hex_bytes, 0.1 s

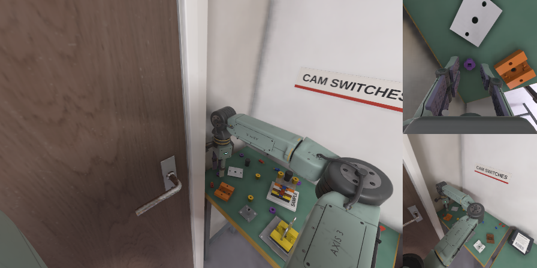R 77 508 504, 0 100 0, 29 0 -96, 36. Base. Camera 547, 0 55 84, 100 0 0

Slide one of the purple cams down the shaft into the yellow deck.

801802837800800800B23800800800
